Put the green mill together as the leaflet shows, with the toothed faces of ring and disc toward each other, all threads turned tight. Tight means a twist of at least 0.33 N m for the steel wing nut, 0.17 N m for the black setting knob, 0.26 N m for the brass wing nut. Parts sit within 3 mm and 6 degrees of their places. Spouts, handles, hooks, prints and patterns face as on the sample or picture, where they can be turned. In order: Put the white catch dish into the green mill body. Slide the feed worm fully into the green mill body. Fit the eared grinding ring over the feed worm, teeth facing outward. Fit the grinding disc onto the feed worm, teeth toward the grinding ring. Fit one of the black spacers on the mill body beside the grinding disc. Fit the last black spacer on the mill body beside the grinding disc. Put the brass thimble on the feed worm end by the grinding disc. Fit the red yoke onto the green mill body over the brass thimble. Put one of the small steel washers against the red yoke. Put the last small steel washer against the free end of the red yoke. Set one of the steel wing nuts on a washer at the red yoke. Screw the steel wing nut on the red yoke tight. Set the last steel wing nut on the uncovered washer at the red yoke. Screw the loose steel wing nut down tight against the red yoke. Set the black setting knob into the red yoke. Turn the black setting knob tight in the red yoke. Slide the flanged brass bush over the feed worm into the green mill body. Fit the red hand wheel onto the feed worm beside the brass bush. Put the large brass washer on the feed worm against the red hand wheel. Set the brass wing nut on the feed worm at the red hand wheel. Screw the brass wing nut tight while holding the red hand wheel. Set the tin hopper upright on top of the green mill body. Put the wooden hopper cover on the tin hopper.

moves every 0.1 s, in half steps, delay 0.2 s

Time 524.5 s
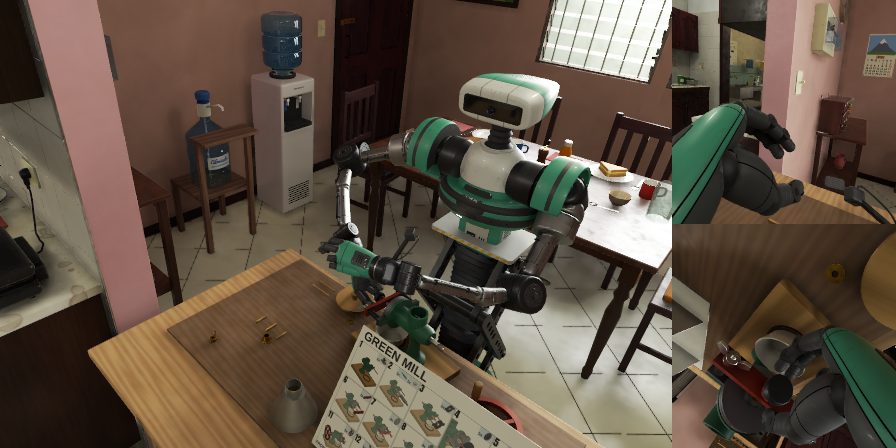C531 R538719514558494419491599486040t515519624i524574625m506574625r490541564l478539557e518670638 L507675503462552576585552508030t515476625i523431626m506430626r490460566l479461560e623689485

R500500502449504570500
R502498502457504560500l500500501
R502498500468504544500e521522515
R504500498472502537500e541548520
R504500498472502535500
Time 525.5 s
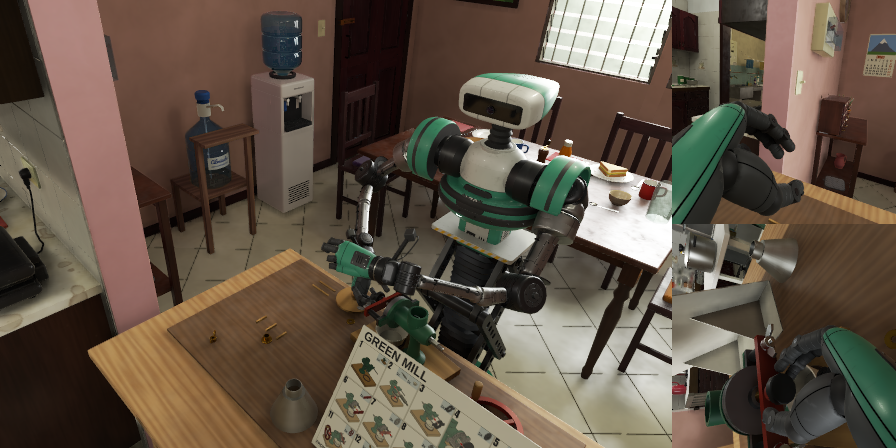C531 R538719514560493420429543444039t515520624i524574625m506574625r490541566l478539559e554699646 L507675503462552576585552508030t515476625i523431626m506430626r490460566l479461560e623689485

R500500502451506566500i500501500m500499500e638560411
R502500500460506552500t500505500i500496500m500495500
R500498498483504523500
R500498498498500502500t500505500m500495500e496500500
Rt500504500i500496501m500494500e488498509
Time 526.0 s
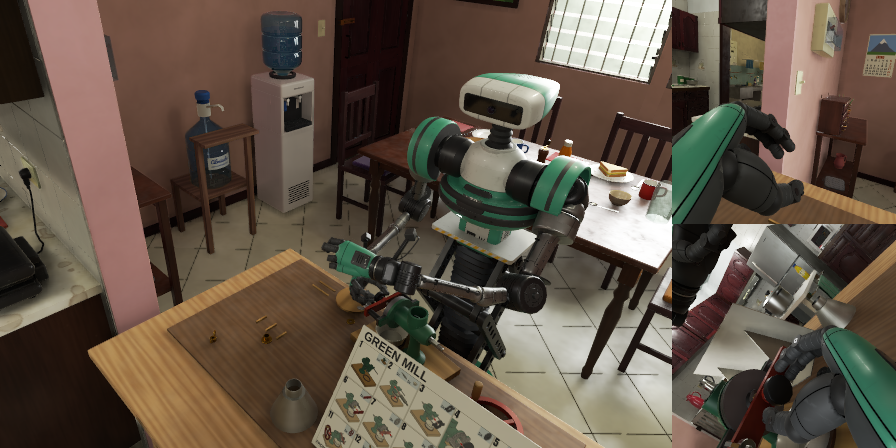C531 R538719515558494419419486443033t515523624i524571625m506570626r490541566l478539559e582711631 L508675503462552576585552508030t515476625i523431626m506430626r490460566l479461560e623689485

R502500500511498483500t500504500m500499500
R502500498526498463500t500499500i500495500
R504498498538496450500i500493500
R504498496542494446500t501509498i500495499m500494498e351430573
R504500496541494444500t502524493i498488496m499487495r500500498l500500498
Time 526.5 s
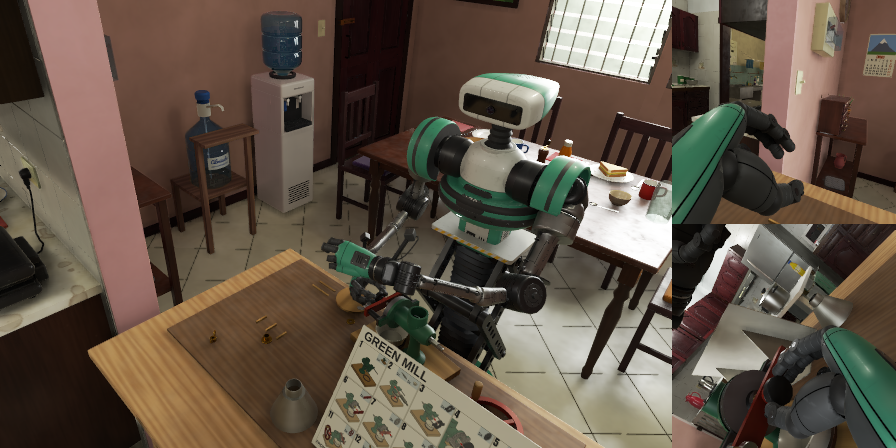C531 R537719515558494419420513442029t515525625i524567626m507569626r490541566l478539559e571707641 L508675503462552576585552508030t515476625i523431626m506430626r490460566l479461560e623689485

R506502498540494446500t504537485i497482493m499481492r500500497l501500497
R504502500536496454500t504538483i497481492m499480491
R504502500532498460500i497481493m499480492r500500497l501501497
R502504502530498463500r500500497e405404470
R500504504530496463500l500501498
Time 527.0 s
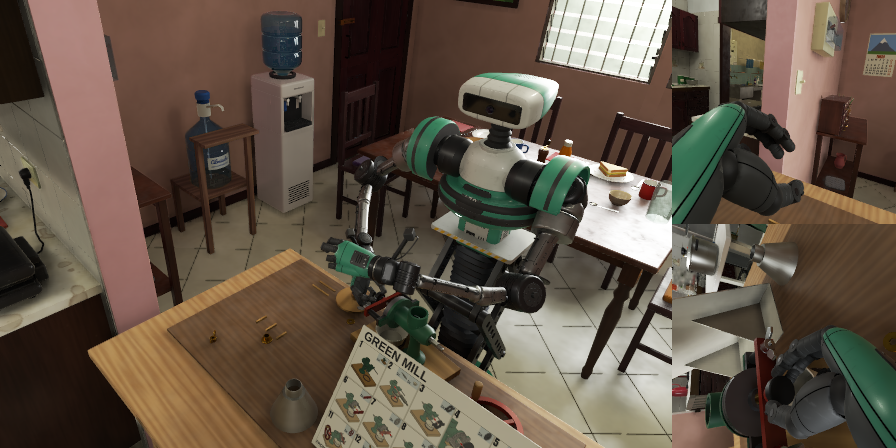C531 R537719514558493419439562451023t515528624i524564625m506567625r490540562l479539556e529679645 L507675503462552576585552508030t515476625i523431626m506430626r490460566l479461560e623689485

R500504502532496458500r500501497l500500498
R500504502545494440500
R502504502560492419500i497482494r500501497l500501498e479492469
R502502502568492407500
R502500502568492407500
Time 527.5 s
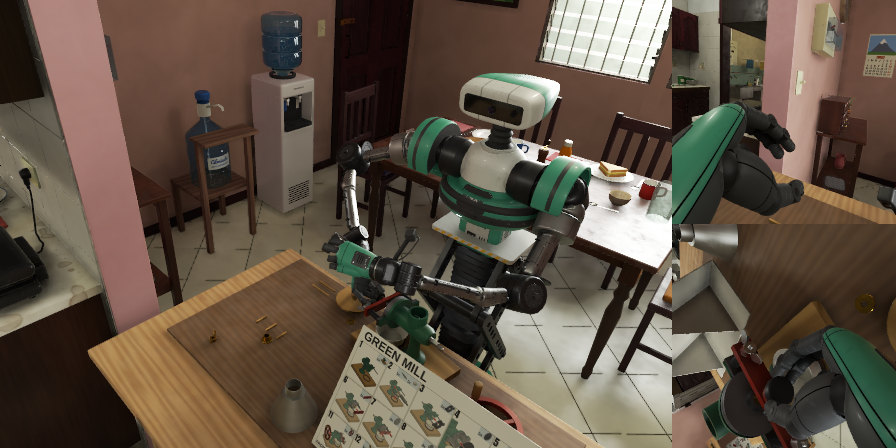C531 R537719514558493419472592473023t516527624i524564625m506567625r490541559l479540553e520670639 L508675503462552576585552508030t515476625i523431626m506430626r490460566l479461560e623689485

R502498500562492413500t502539483i497483494m500482492r500501498l500501499
R502498500551492426500t501528490i498488496m500487495r500501499
R502496502528494457500t500508498i499497499m500496499r500500501
Rt501499500i500501500m499500500r500499501l500499501
R502496500498498500500t501498500i500501500m499500500
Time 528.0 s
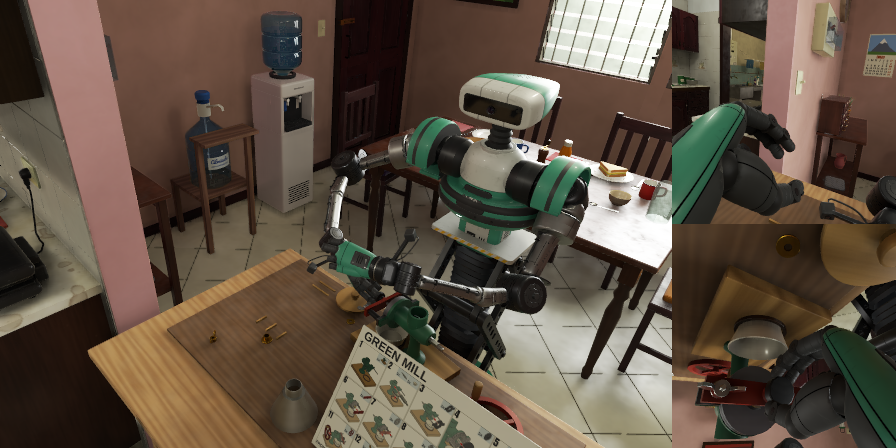C531 R537720514558495419542587524024t515527624i525564625m506567626r490542556l478542551e517675627 L507675503462552576585552508030t515476625i523431626m506430626r490460566l479461560e623689485

R502496500490500510500t500498500i500501500m500501499
R502498500477502529500t500498500i500501500m500502499
R502498500464504550500t500494500i499505500m500505499r500500502l501500501
R500500500449506570500t499494500i499508500m500506500r500499504l501498503
R500500502438506585500t499496500i499506500m501503500l501498503e511474554
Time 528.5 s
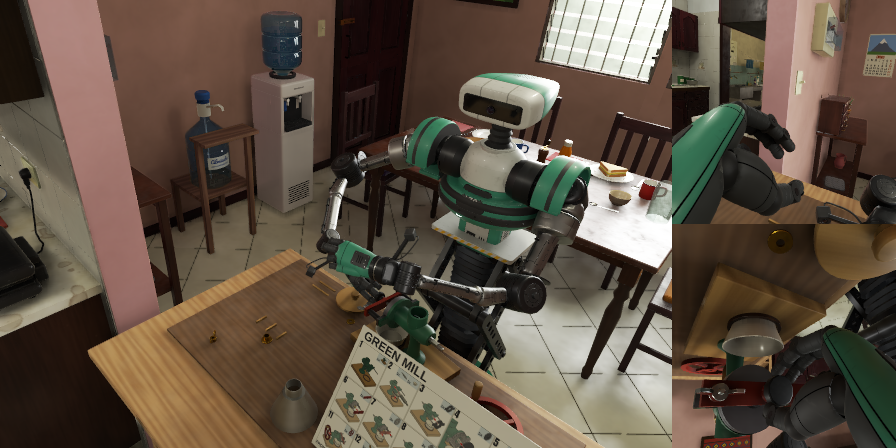C531 R538719514559494419527596512032t516523625i525568626m506571625r490541558l478541552e517673631 L507675503462552576585552508030t515476625i523431626m506430626r490460566l479461560e623689485

R500500504434506591500t499499500l501498503
R500498502436506589500t499501500r500500502l501499503
R502498502451506568500i500499500r500500502l500500502
R502498500464504548500r500500502l500500502
R502500500472502537500r500500502e531536517
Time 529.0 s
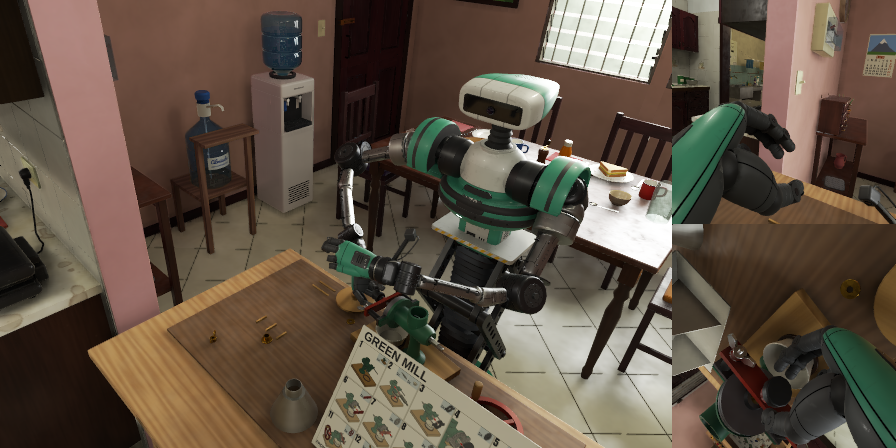C531 R538719514559494420461585465040t515519625i524574626m507574625r490540562l479538557e521670641 L508675503462552576585552508030t515476625i523431626m506430626r490460566l479461560e623689485

R504500498474502535500r500500502l500500502e559568525
R504500500472502535500r500500502e591594530
R502500500468502542500l500501501
R498500502464504546500
R496500504462506550500
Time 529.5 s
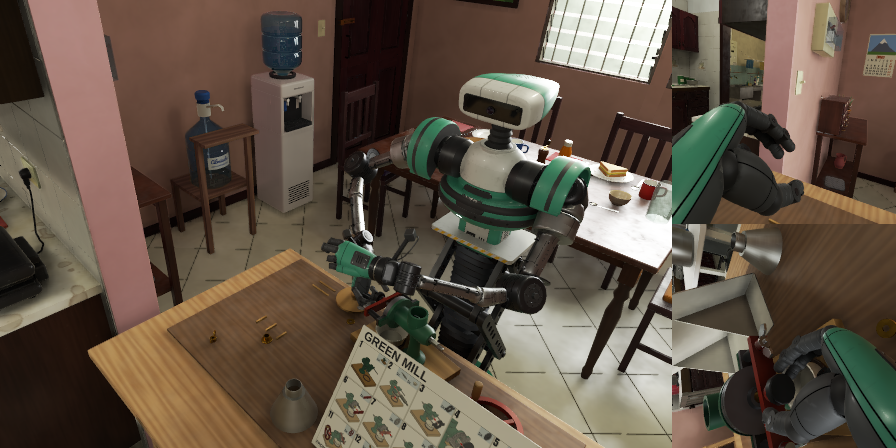C531 R538719514560493420433551446039t515520625i524573626m507574625r490540566l478539559e539689647 L507675503462552576585552508030t515476625i523431626m506430626r490460566l479461560e623689485

R496500506460506554500
R498500504455506562500
R500500500455506562500t500504500i500496500m500497500e616548414
R502500498470506537500t500505500i500494500m500495500
R500498498491502512500t500505500i500494500
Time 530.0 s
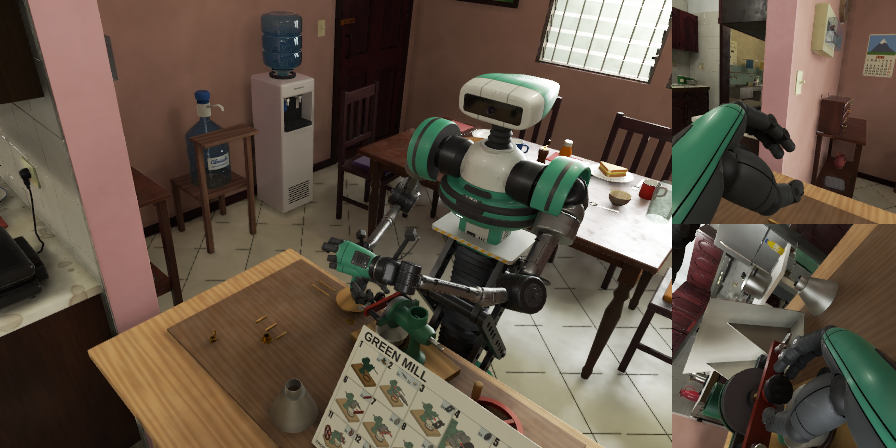C531 R538719515559494419419500441039t515520625i524573626m507574625r490540566l478539560e580711634 L508675503462552576585552508030t515476625i523431626m506430626r490460566l479461560e623689485

R500500500502500500500t500505500i500494500m500495500
R500498500506498492500t500505500i500499500m500495500
R502498500519498473500t500501500i500498500m500499500e458482542
R502500498534496456500t501515496i498491497m499493497r500500499l500500499
R504500498540496446500t503526491i498485496m499488495r500500497l501500497
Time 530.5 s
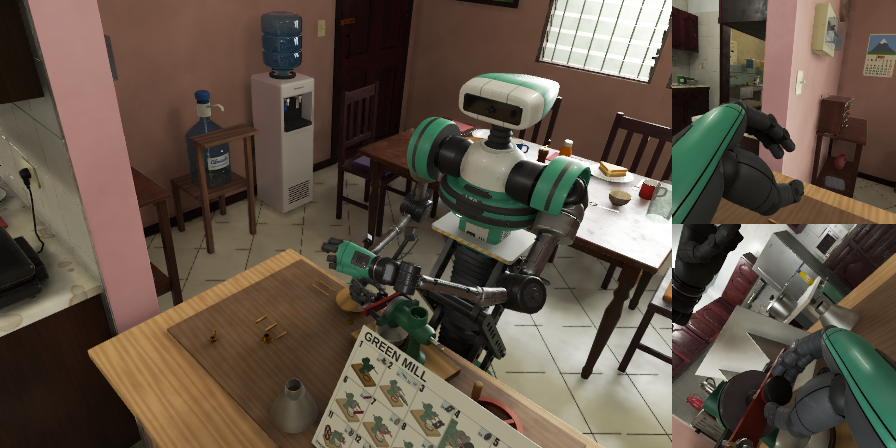C531 R537719515558494419419496442028t515525625i524567626m507569626r490540566l478539560e578710635 L507675503462552576585552508030t515476625i523431626m506430626r490460566l479461560e623689485

R504498496540496446500t504531488i497483494m499485494
R506500496540494446500t503528490i498484495m500487495r500500497l501501497e312392539
R504500496538496450500t504531488i497483494m500485494r500500497l501500498
R504502498534496456500t504534485i497481493m500483493l500500498e351382485
R502502500530498463500t505536483i497481493r500500497l500500498
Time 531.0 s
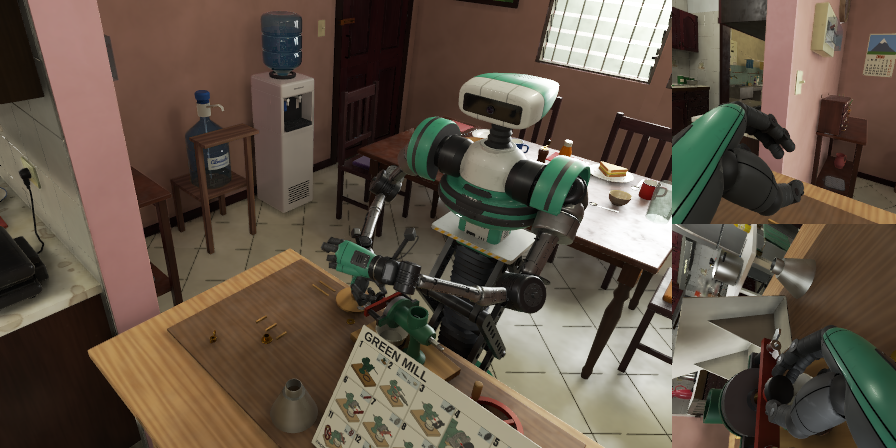C531 R537719515558493419432551447024t515528624i524566625m506567624r490540562l479540556e538688647 L507675504462552576585552508030t515476625i523431626m506430626r490460566l479461560e623689485

R502502500528498465500t504533486i497483494m499485494l500500498
R500502500528498465500t503535485i497482494r500501497l500501498e459450480
R500502500536496452500t503536484i497481494m499484494l500501498
R500502500551494432500
R500502498562492413500i497481493r499501498l500501499
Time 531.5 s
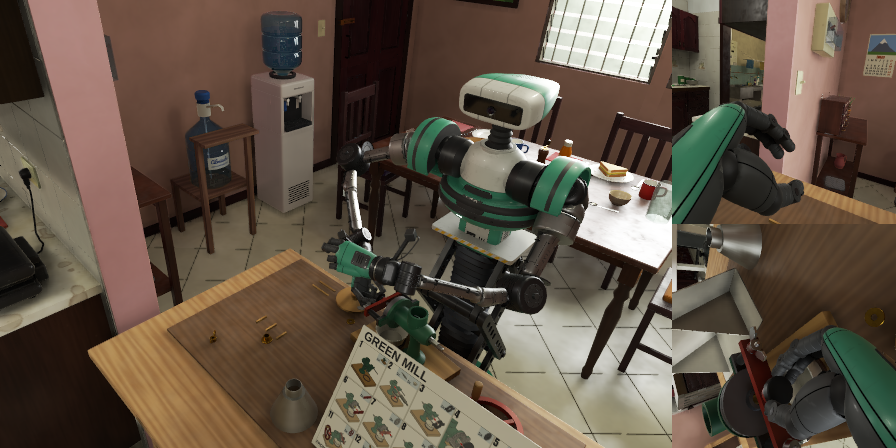C531 R538719514558494419457582463024t516527624i525565625m506567624r491541558l479540553e521670642 L508675503462552576585552508030t515476625i523431626m506430626r490460566l479461560e623689485

R500500498566492407500e480510451
R502498498564492407500t504538483i496483494r499501499l500501499
R502498498560492415500
R502496498545492434500t503522493i498491497m499491497
R502496498522496465500t501502500i501499500m500499500
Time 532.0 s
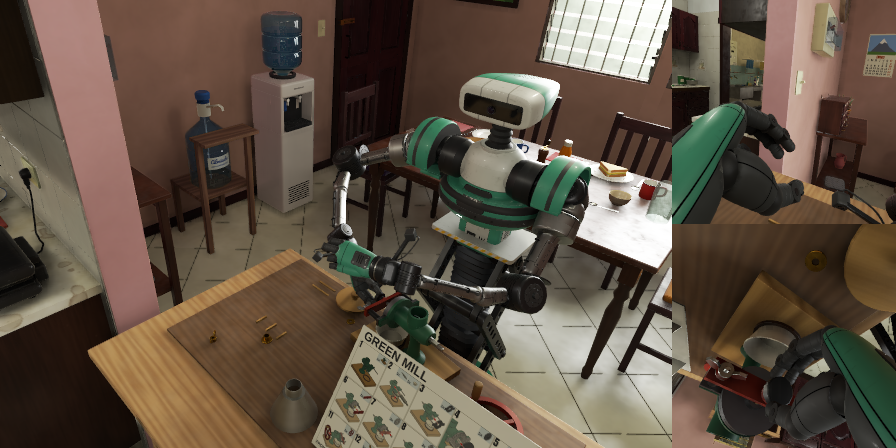C531 R537720514558494418524596511024t514527624i525564625m507566625r490542556l478542551e517673630 L508675503462552576585552508030t515476625i523431626m506430626r490460566l479461560e623689485

R502496498504498490500t500499500i501500500m500501500l500500501
R502496498496500502500t500498500i500501500
R502496498496500504500t500498499i500501499m500501499
Rt500498500i500502500m500502500
Rt500494500i499507500m500508500r500500502l501498502
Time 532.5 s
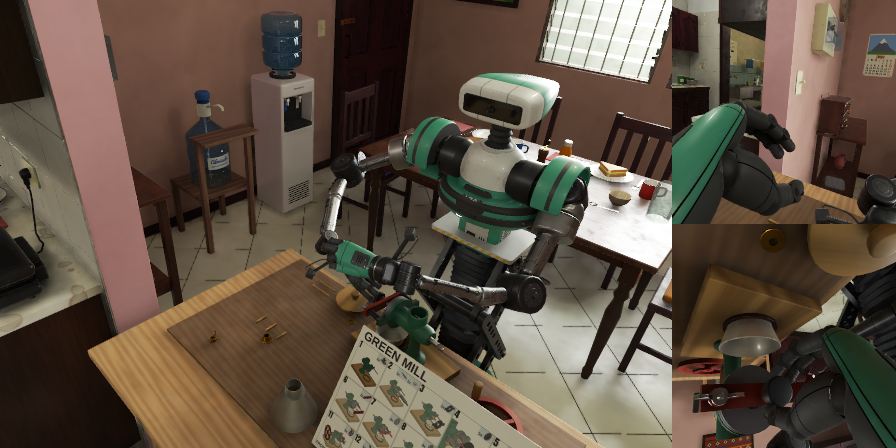C531 R538719514558494419543587525028t515524624i526566625m507568625r490542556l478542552e517674627 L507675504462552576585552508030t515476625i523431626m506430626r490460566l479461560e623689485

R500500498498500500500t500495500i499508500m500509500r500499504l500499503
R500500500t500497500i498506500m500505500l501498505
Ri499502500m500499500r500499506l500500503
R500500502492500510500t501501500l500500503
R502500500477502531500i500499500r500499504l500500502
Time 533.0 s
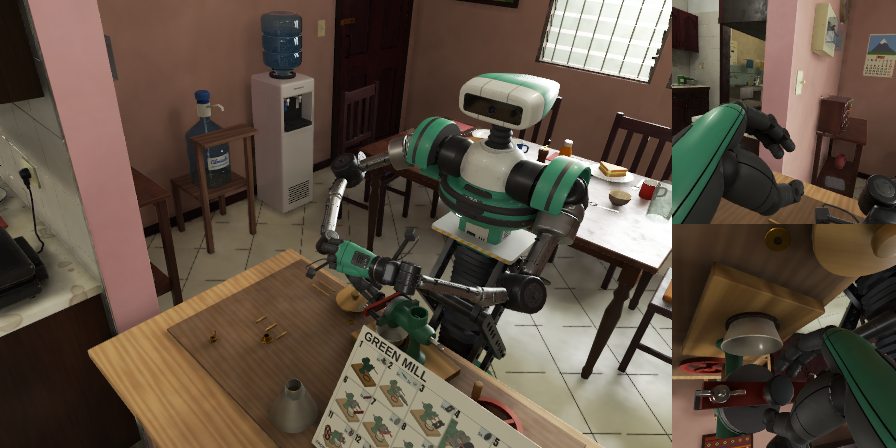C531 R538719514558494419542588524042t514519624i524575625m507577625r490541560l478540556e517675627 L508675503462552576585552508030t515476625i523431626m506430626r490460566l479461560e623689485

R502500502460504554500m500499500r500500502
R502500502445506575500r500500502l501500501
R500500502438506589500l501500501
R500498502434508593500
R502498502440506583500e513492531
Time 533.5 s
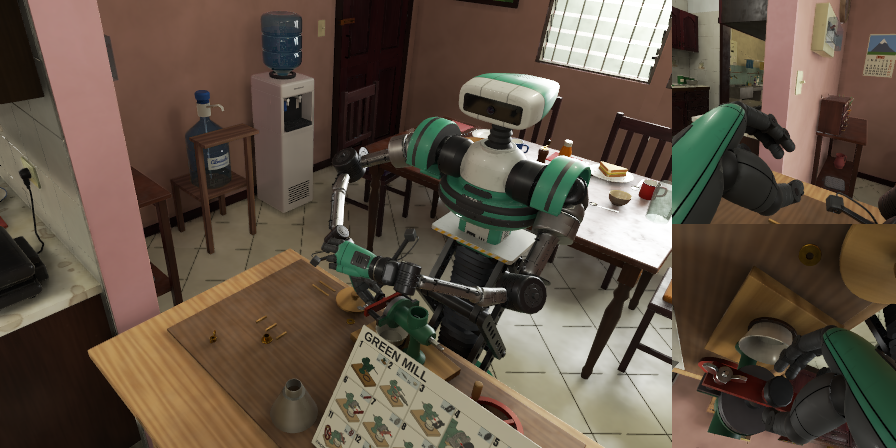C531 R538720514559494419493599487039t515520624i524574625m507574625r490540566l478540559e519671637 L508675503462552576585552508030t515476625i523431626m506430626r490460566l479461560e623689485

R502498502455504560500l500499501
R502500500470504541500
R502500500476502533500e529534517
R504498498476502533500e557566525
R504500500476502533500
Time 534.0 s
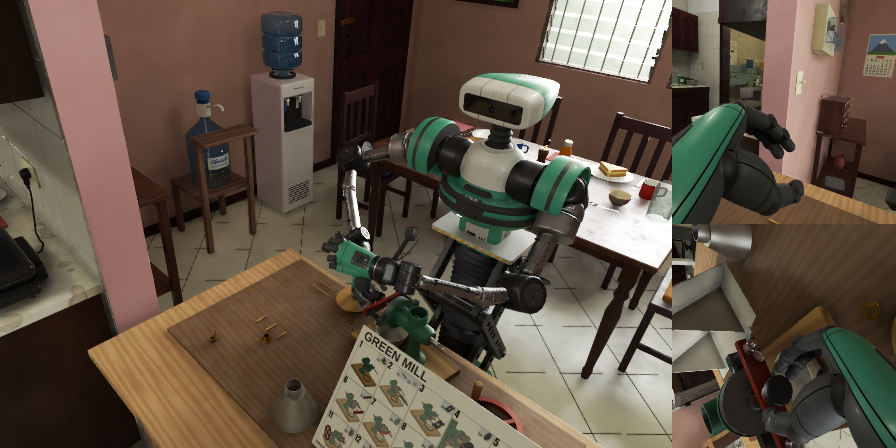C531 R538719514559494419447573456039t515520624i524574625m507574625r490540566l478539560e523673643 L507675503462552576585552508030t515476625i523431626m506430626r490460566l479461560e623689485

R502498500470502539500
R498500502464504546500
R496502504460506552500
R496500504459506556500
R498500504453506562500
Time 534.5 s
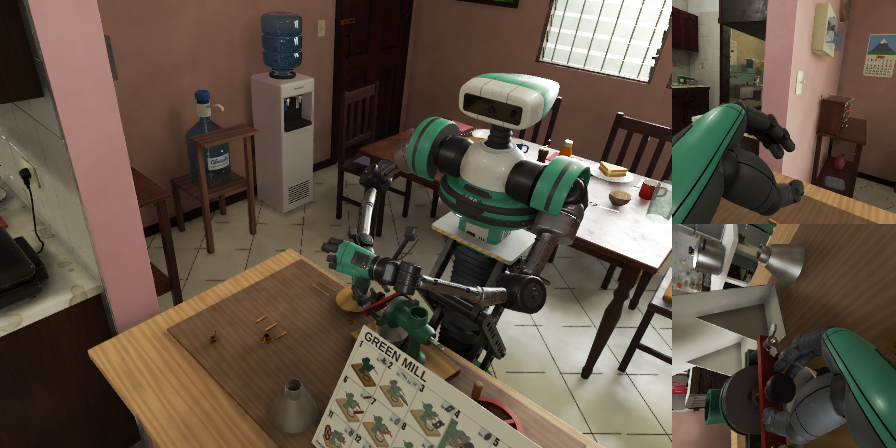C531 R538719514559494420427537443039t515520624i524574625m507574625r490540566l478539560e559701645 L507675503462552576585552508030t515476625i523431626m506430626r490460566l479461560e623689485

R500500502455506560500t500503500i500497500m500497500e608546417
R502500500472504537500t500504500i500496500m500496500
R500498498491502512500t500504500i500496500m500496500
R500498500500500500500t500504500i500496500m500496500
R500498500506500492500t500504500i500496500m500496500
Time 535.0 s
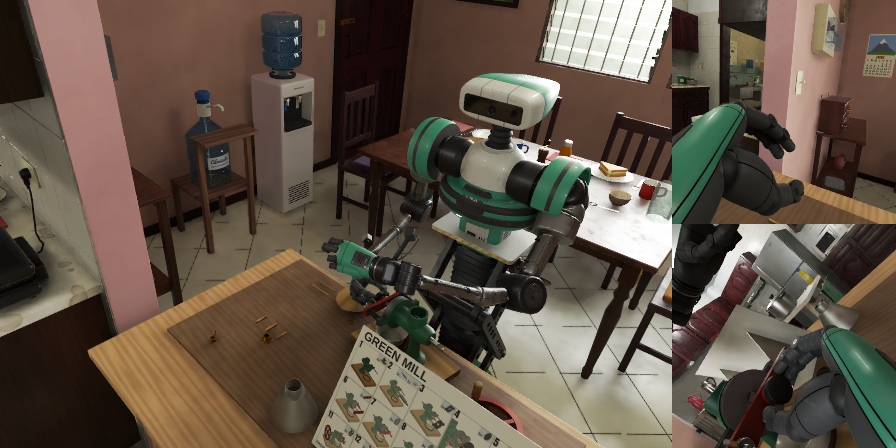C531 R538719515558494419419486443032t515523624i524570625m507570625r490540566l478539560e582711631 L508675503462552576585552508030t515476625i523431626m506430626r490460566l479461560e623689485

R502498498521498473500t500504500i500496500m500498500
R502500496534496454500t500501500i499500500m500501500e415464568
R504500498540494446500t501514496i499494498m499493497r500500498l501500499
R504498496540494446500t503528490i498487496m499486495r500500497l501500497
R506500496540496446500t505537484i498481493m499481492
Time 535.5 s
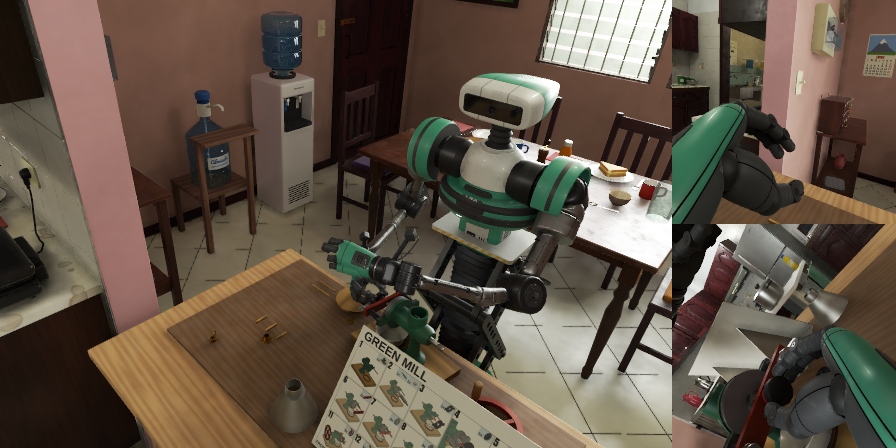C531 R538719515559493419421520441027t515527624i524568625m506569625r490540566l478539560e567705643 L508675503462552576585552508030t515476625i523431626m506430626r490460566l479461560e623689485

R504500496538496450500t505535485r500500497l501501497
R502502498534496456500i497481494m499481493r500500497l501501497
R500502500530498461500t504535485i497482494
R500502500530498463500m500483493r500500497l500500498e423420474
R500502500530498463500
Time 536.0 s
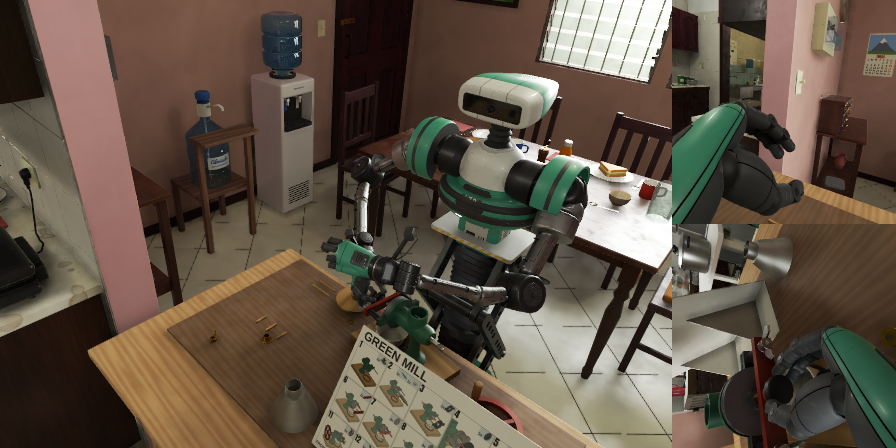C531 R538719514558493419441565452024t517528624i524566625m505566624r490540561l479540555e527678645 L507675504462552576585552508030t515476625i523431626m506430626r490460566l479461560e623689485

R500502500540496448500t502536484r500501497l500500498
R500502498553494427500
R500500498564492411500e480502461
R500500498568492405500t501537483m499484493r500501498l500501499
R500500498566492409500
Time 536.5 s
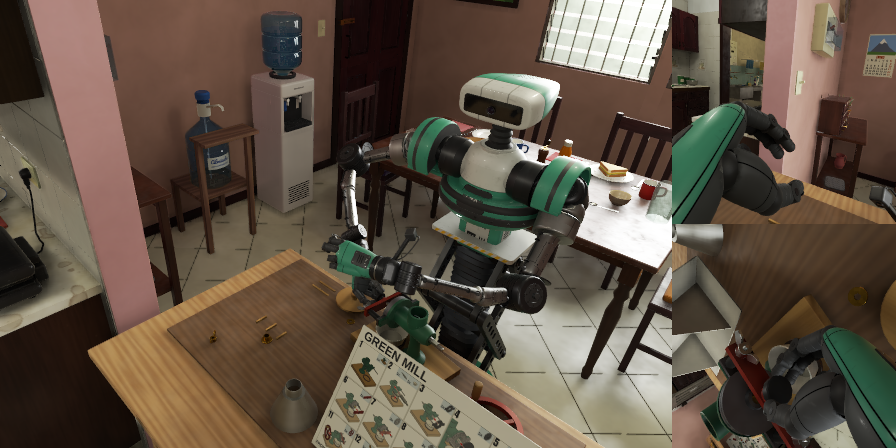C531 R538719514558494419479595478024t517527624i524565625m506566624r490541558l479540553e520671639 L508675503462552576585552508030t515476625i523431626m506430626r490460566l479461560e623689485

R500498498558492417500t502535485i497485495m499485494
R502498500541494440500t502518495i499493498m500492497
R502498500t502500500i501500500m501499500r500500501l500499501
Rt502499500i500501500m501500500
R502498500496500502500t501499500i500502500m500501500
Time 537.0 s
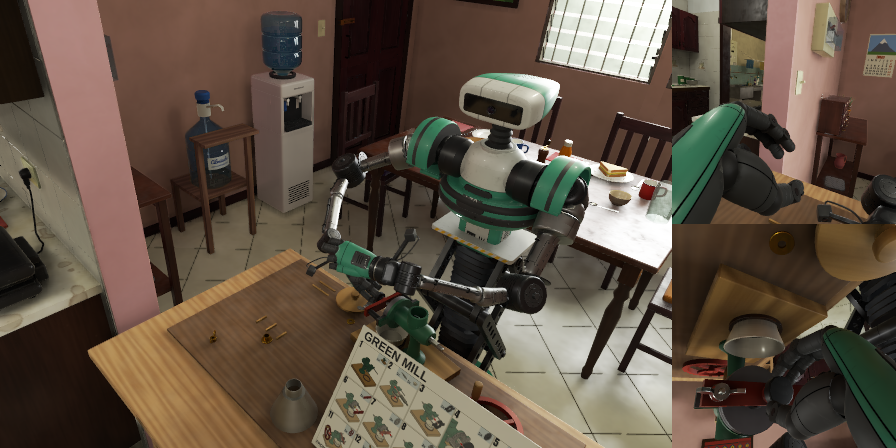C531 R538720514558495419544586526026t515526624i525566625m506567625r490541557l478541552e518676627 L507675503462552576585552508030t515476625i523431626m506430626r490460566l479461560e623689485

R502498498485502517500t501499500i500502500m500502499
R502498498472502537500t500497500i500503500m500503499
R500498500457504560500t500493500i500507500m500506500r500499503l501500502
R500500502444506581500t499495500i499505501r500499504l501500503
R502500504434506591500t499498500m500502501
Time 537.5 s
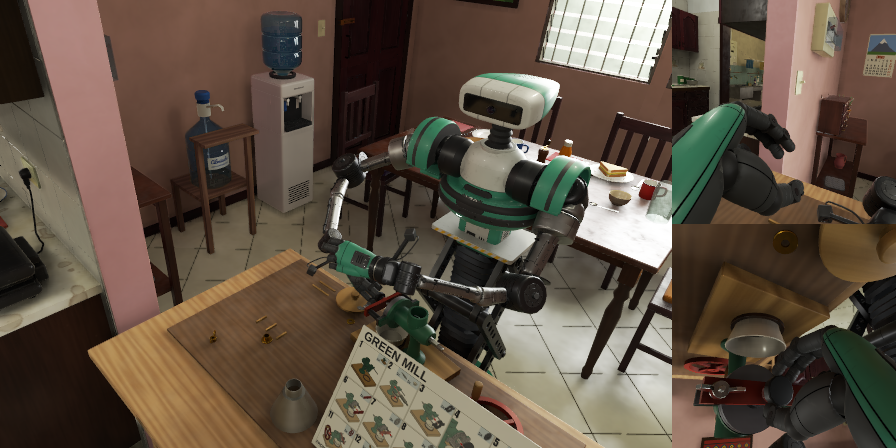C531 R538719514559494419528595513032t516523624i525569625m506570624r490541558l478540553e519674632 L507675503462552576585552508030t515476625i523431626m506430626r490460566l479461560e623689485

R502498502432506593500r500500502e514482545
R502498502442506581500r500500502l500500502
R502498502457506560500r500500502
R500502500468504546500r500500502
R498502500470504539500r500500502l500500502e500502498
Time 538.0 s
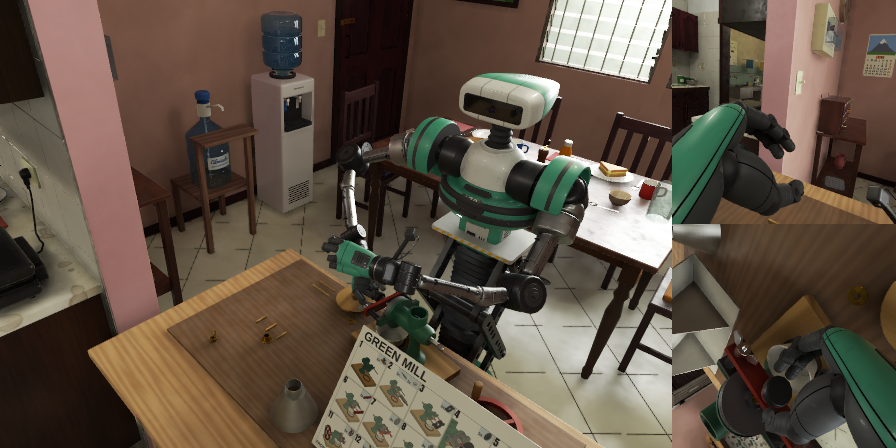C531 R538719514559494419452578460039t515519624i524574626m506574626r490540563l478540557e522671642 L508675503462552576585552508030t515476625i523431626m506430626r490460566l479461560e623689485

R498500500468504544500r500500502
R498500502455504560500r500500502
R500504502444506579500
R500502502440506583500l501499501
R500500500447506575500
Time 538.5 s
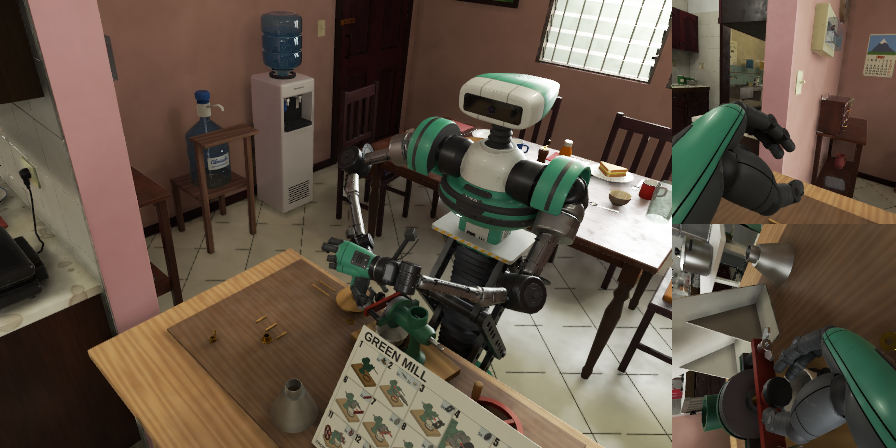C531 R538719515559494419423527442039t515520624i524574626m506574626r490540566l478540559e524677641 L508675503462552576585552508030t515476625i523431626m506430626r490460566l479461560e623689485

R500500500466504546500e507528478
Re493504484
Rt500502500i500497500m500498500
R498498500502500498500t500505500i500493500m500495500e490490494
R500500500504500496500t500505500m500495500e492490496
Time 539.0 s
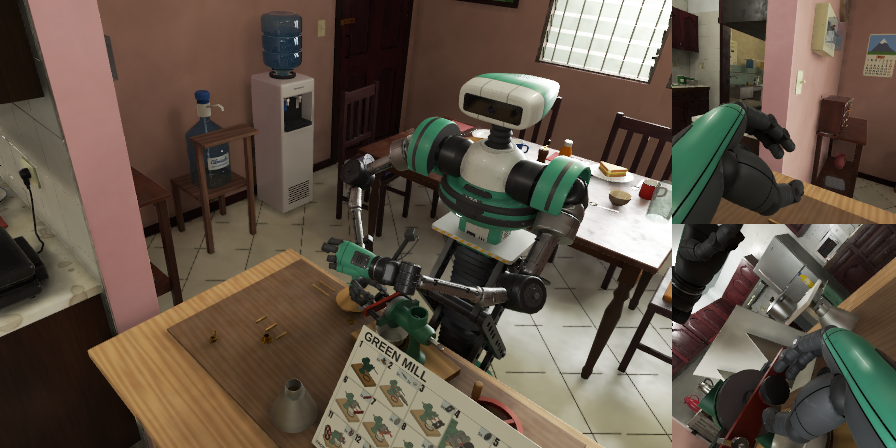C531 R538719515558494419419484443039t515520624i524573626m506574626r490540566l479539560e526683636 L507675503462552576585552508030t515476625i523431626m506430626r490460566l479461560e623689485

R500500500504500496500t500505500i500493500m500494500
R500500500504500494500t500504500i500493500m500494500
R500500500513498479500t500499500i500498500m500494500
R502498500528496459500i499499499m500494500
R502498500547496436500t501506499i499493498m500498499
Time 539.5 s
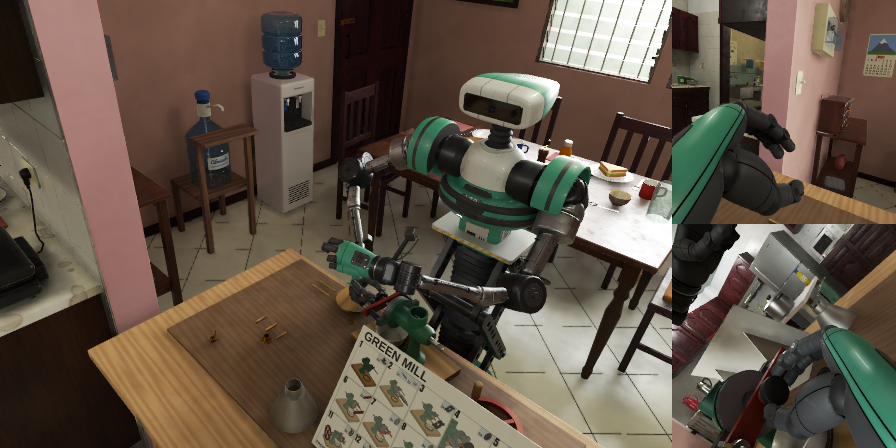C531 R538719515558494419419493442027t515523625i525566627m506565626r490540566l479539560e524680637 L507675503462552576585552508030t515476625i523431626m506430626r490460566l479461560e623689485

R504498500558494419500t502523494i498486496m500492496r500500498l500501498
R504496500554494423500t504536487i497480493m499485492r500500497l500500497
R502496500543496442500t505540483i496478492m499482491
R502498498536496452500t507539484m499481491r500500497l501500497
R502498498532496454500i496478492r500500497
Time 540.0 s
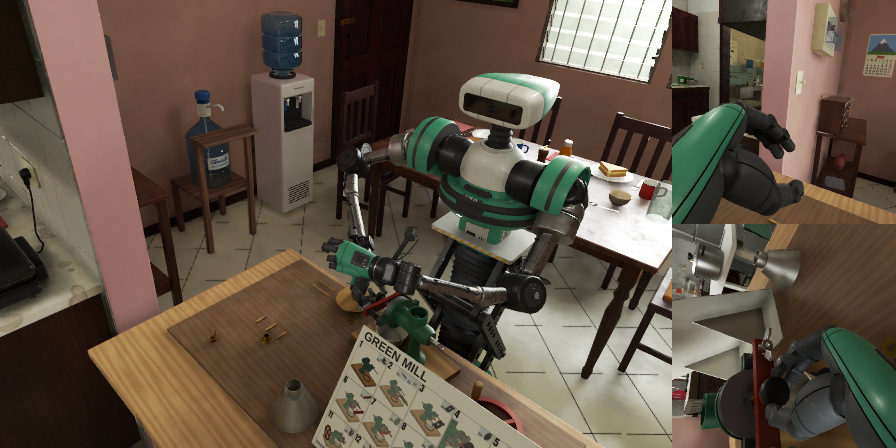C531 R538719515558494419439562451023t512526624i524564626m506564625r490540563l479539557e521671641 L507675503462552576585552508030t515476625i523431626m506430626r490460566l479461560e623689485

R502498498541494442500l501501498
R502496498554492423500t507539483i497477491r500500497l500500498
R502496496564492411500
R502496496566492407500t507539483m500482491r499500497l500500498
R500496496562494411500
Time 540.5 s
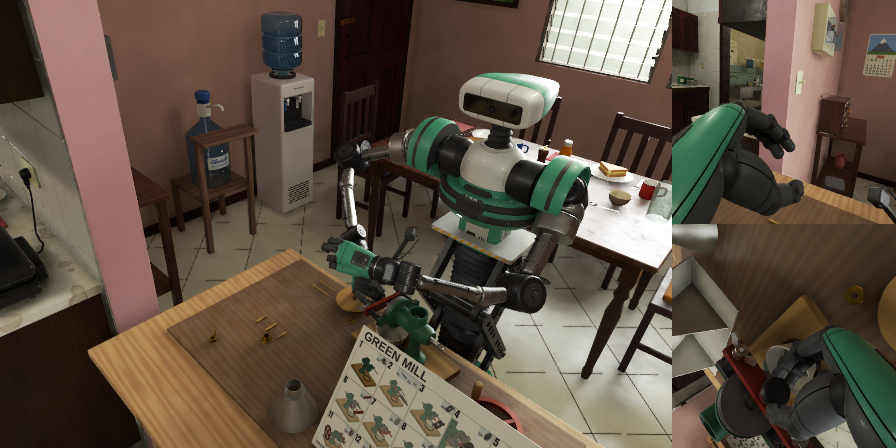C531 R538720515558494419482596480023t513526624i524564626m505563625r491540560l479540554e519669638 L507675503462552576585552508030t515476625i523431626m506430626r490460566l479461560e623689485

R500496494556494419500
R498496494538494446500t508539483r500501499l500501499
R498496494515498475500
R500496494502500494500
Rt509538483r500501499l500501499
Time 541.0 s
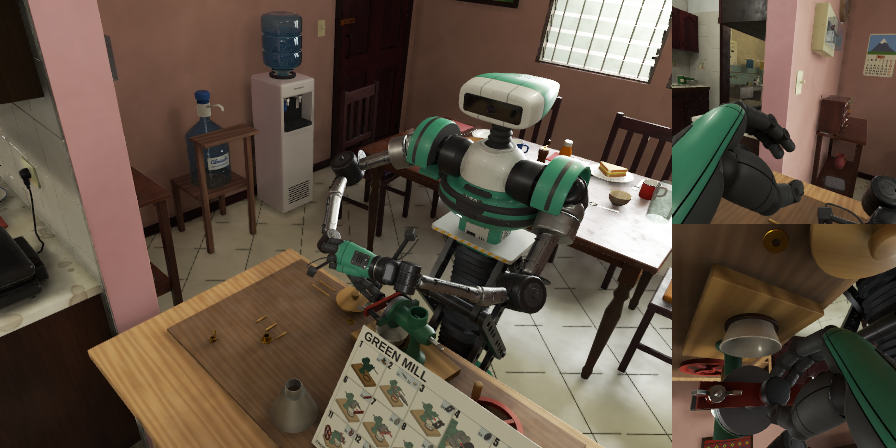C531 R538720515559495419544586526023t513526624i525564626m506564625r490540557l479540552e516674627 L507675503462552576585552508030t515476625i523431626m506430626r490460566l479461560e623689485

Rt507535486i496479492m499483492
R498498494t503517496i498490497m500492497
Rt499500500i500499500m501500500r500499501l500499501
R498498494496502504500t499499500i500501500m501501500
R498498494494502506500t499498500i500501500m500501500
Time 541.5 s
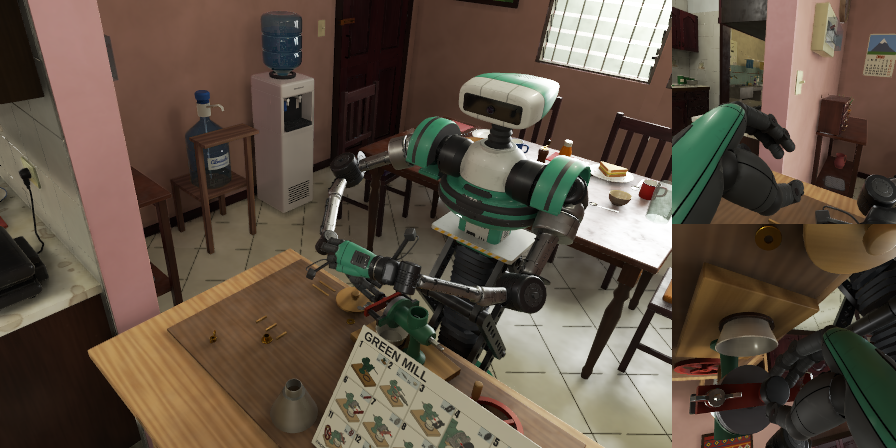C531 R538719515559494419545585527025t514525624i525565626m506565626r490541557l478541551e516674627 L507675503462552576585552508030t515476625i523431626m506430626r490460566l479461560e623689485

R500500494483502521500t500498500i499501500m500501500
R500502494468504542500t500496499i499502499m500503499e501484528
R500502496453506566500t501494500i499508499m500509499r500500502l500500502
R498502498442506583500t501496500i499508499m500509499r500501505l501499503
R500502502434506591500i499505500m500506500r500500505
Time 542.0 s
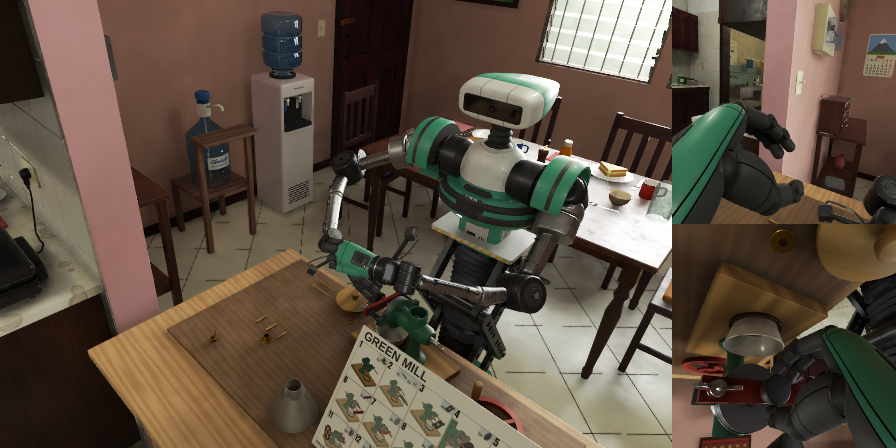C531 R538719514558494419520598507035t513521624i525570625m506570625r490540558l478540552e517671632 L507675503462552576585552508030t515476625i523431626m506430626r490460566l479461560e623689485

R500500502432508595500t501500500i499500500m500501500l501498503
R500500502438508587500m500498500r500500502l501499503
R498500502447506573500t501501500r500500502e513504513
R498504502453504564500i500499500r500500502l500500502
R498502502449506570500r500500502
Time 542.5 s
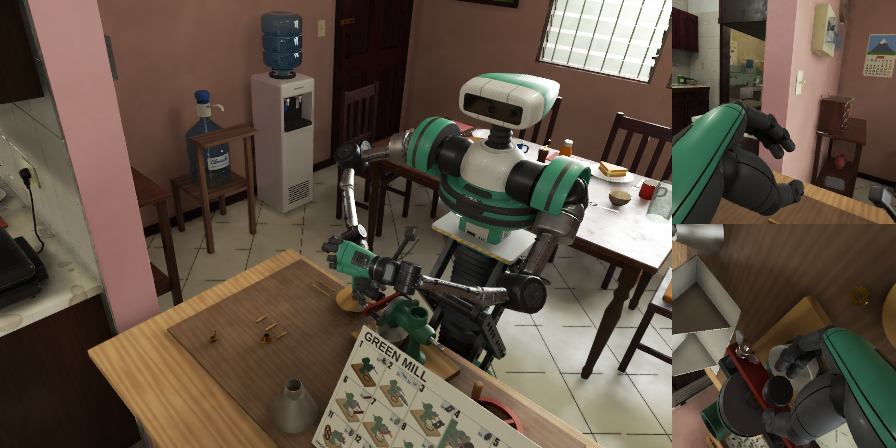C531 R538719514558494419449575458040t515519624i523574625m506574625r490541564l479538557e521670641 L508675503462552576585552508030t515476625i523431626m506430626r490460566l479461560e623689485

R500502502442506581500l500500501
R500502502440508585500l500501501
R500502502442506581500
R500502502459504556500t500505500i500495500m500496500
R500502500
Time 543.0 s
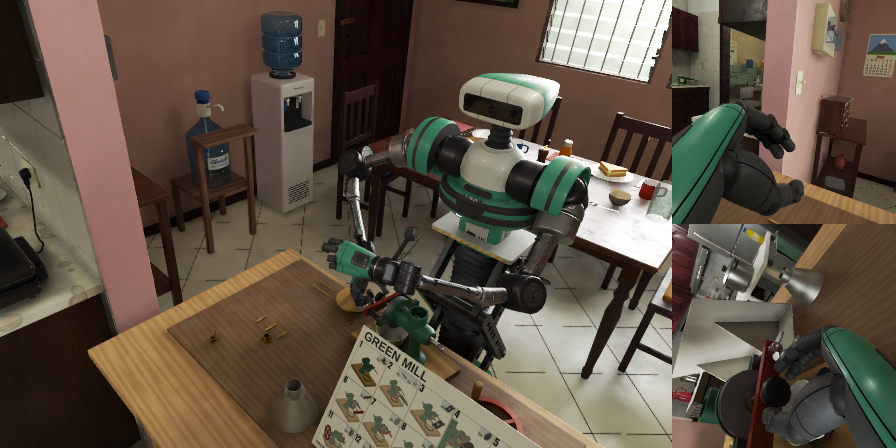C531 R538719515558494419419508441039t515520624i523574625m506574625r490541566l479539559e525680638 L508675503462552576585552508030t515476625i523431626m506430626r490460566l479461560e623689485

R500500500498500502500i500495500m500496500
R500500500502500496500t500504500i500495500m500496500
R500498500511500483500t500499500i500495500m500496500
R500498498526498463500i500499500m500496500
R500498498543496440500i500501500m500496501
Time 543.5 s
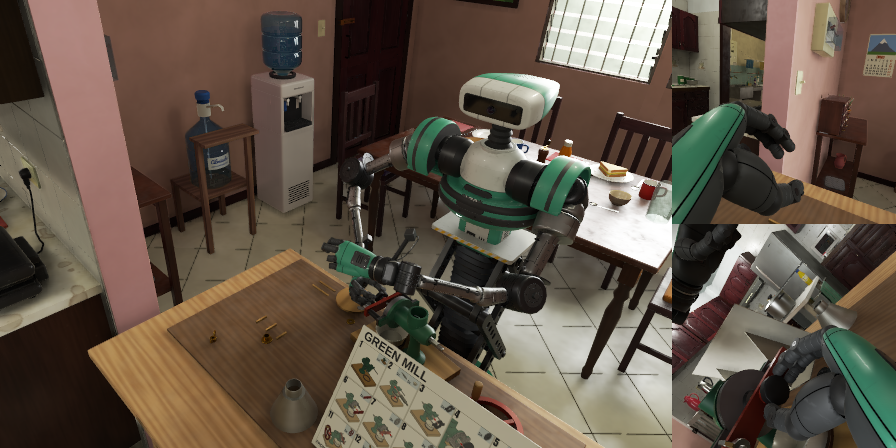C531 R538719515559494419419488442029t515524624i524568626m506568625r490541566l479539559e525681637 L508675503462552576585552508030t515476625i523431626m506430626r490460566l479461560e623689485

R502500500558494419500m500496500
R502498500564494411500m500495500
R502496500564494413500t501510498i499494499m500496498e488468511
R502498500562492415500t503525493i498487496m500489495r500500498l500500498
R502496500564492411500t505538486i498481494m499483492r500500497
